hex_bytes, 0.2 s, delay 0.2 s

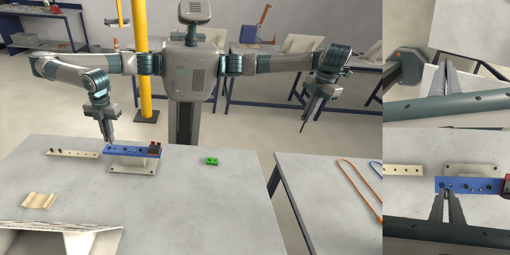R -311 569 667, 1 100 0, 99 -1 -15, 11. L 507 444 709, 0 100 0, 34 0 -94, 5. Base. Camera 724, 4 59 81, 100 -6 0

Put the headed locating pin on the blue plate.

7FE7FD802800800800FFF800807804800800800FFF800800800
